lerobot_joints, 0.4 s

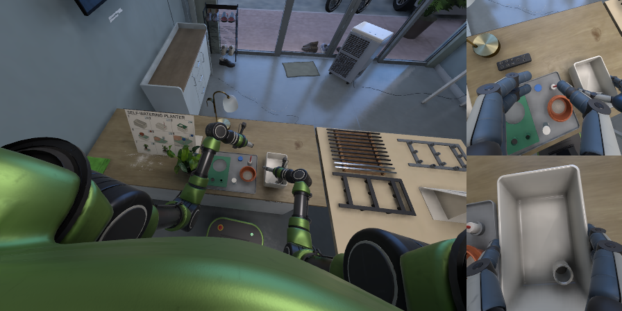R joints 6 -8 91 50 -68 58, 513 -177 67, 51 4 -86, 2 -100 -3, 126, tips 0 -77 144, 12 69 148, -12 72 146. L joints -10 3 110 46 -87 75, 559 45 253, 54 -20 -82, -35 -94 0, 40, tips 0 29 145, 12 -28 146, -12 -28 146. Torso joints 719. Base. Head 11 62. Camera 96 12 955, 46 9 -88, 19 -98 0
{"right_j1.pos": 6.4, "right_j2.pos": -8.0, "right_j3.pos": 91.3, "right_j4.pos": 50.0, "right_j5.pos": -68.1, "right_j6.pos": 57.9, "right_grip.pos": 100, "right_thumb_x.pos": 0.0, "right_thumb_y.pos": -77.0, "right_thumb_z.pos": 143.6, "right_index_x.pos": 11.5, "right_index_y.pos": 68.8, "right_index_z.pos": 148.1, "right_middle_x.pos": -11.5, "right_middle_y.pos": 72.3, "right_middle_z.pos": 145.8, "left_j1.pos": -9.6, "left_j2.pos": 2.9, "left_j3.pos": 110.0, "left_j4.pos": 45.7, "left_j5.pos": -87.3, "left_j6.pos": 74.8, "left_grip.pos": 32, "left_thumb_x.pos": 0.0, "left_thumb_y.pos": 29.1, "left_thumb_z.pos": 145.3, "left_index_x.pos": 11.5, "left_index_y.pos": -28.0, "left_index_z.pos": 146.4, "left_middle_x.pos": -11.5, "left_middle_y.pos": -28.0, "left_middle_z.pos": 146.4, "t1.pos": 718.8, "forward.pos": 0.0, "left.pos": 0.0, "turn_left.pos": 0.0, "pan.pos": 11.2, "tilt.pos": 62.0}

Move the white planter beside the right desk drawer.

{"right_j1.pos": 6.5, "right_j2.pos": -8.0, "right_j3.pos": 91.3, "right_j4.pos": 49.9, "right_j5.pos": -68.2, "right_j6.pos": 57.9, "right_grip.pos": 100, "right_thumb_x.pos": 0.0, "right_thumb_y.pos": -82.8, "right_thumb_z.pos": 141.7, "right_index_x.pos": 11.5, "right_index_y.pos": 74.8, "right_index_z.pos": 146.7, "right_middle_x.pos": -11.5, "right_middle_y.pos": 76.8, "right_middle_z.pos": 145.4, "left_j1.pos": -9.6, "left_j2.pos": 2.9, "left_j3.pos": 109.9, "left_j4.pos": 45.7, "left_j5.pos": -87.3, "left_j6.pos": 74.8, "left_grip.pos": 32, "left_thumb_x.pos": 0.0, "left_thumb_y.pos": 29.3, "left_thumb_z.pos": 145.4, "left_index_x.pos": 11.5, "left_index_y.pos": -27.6, "left_index_z.pos": 146.4, "left_middle_x.pos": -11.5, "left_middle_y.pos": -27.6, "left_middle_z.pos": 146.4, "t1.pos": 718.8, "forward.pos": 0.0, "left.pos": 0.0, "turn_left.pos": 0.0, "pan.pos": 11.2, "tilt.pos": 62.0}
